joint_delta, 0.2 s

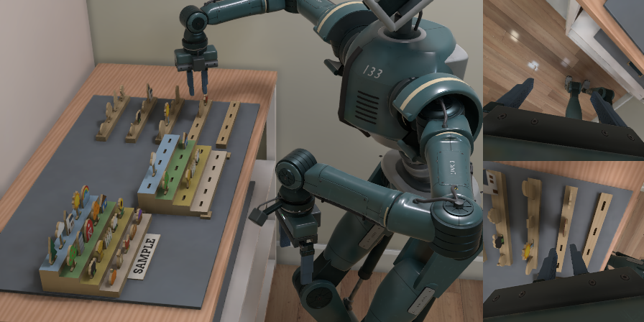R joints 72 90 -76 99 89 -87 101, 368 -514 117, -1 0 -100, -100 5 1, 25. L joints 79 69 -79 124 -93 93 -126, 369 282 130, 0 0 -100, 0 -100 0, 110. Torso joints 370. Base. Camera 799 1442 1129, -23 -82 -53, -96 29 -2

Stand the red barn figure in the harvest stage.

R477521493482502533652500 B500500500
